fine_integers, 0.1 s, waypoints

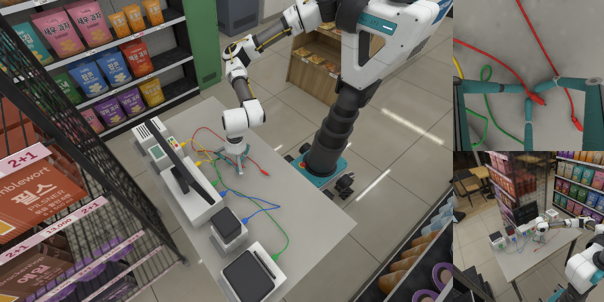R 544 -97 -22, 0 -1 -100, -63 77 -1, 24, tips 0 -18 166, 16 9 167, -16 9 167. Base. Camera 831 341 801, -30 -52 -80, -82 56 -6
54397,-9666,-2152,-10577,29580,-119,2359,0,-1824,16642,1572,917,16721,-1567,915,16715,0,0,0

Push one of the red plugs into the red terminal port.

54320,-9656,-2485,-10593,29618,-101,1229,0,-1174,16742,1171,716,16724,-1168,712,16718,-7,30,0
